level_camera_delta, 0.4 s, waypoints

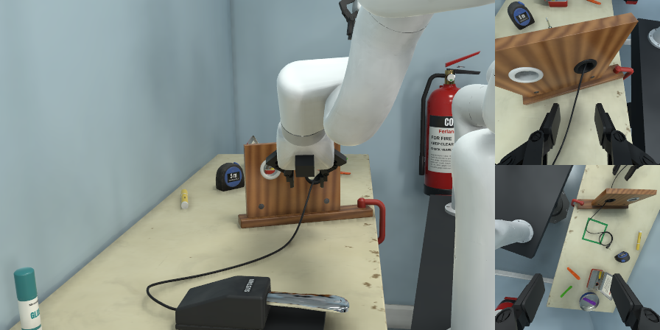R 293 -2 1331, -15 97 -19, -98 -17 -11, 89. L 104 252 1019, 9 72 69, 99 -1 -13, 50. Camera 373, -1 22 98, 100 4 0

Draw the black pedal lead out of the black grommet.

R500500500 L512533543500468500500
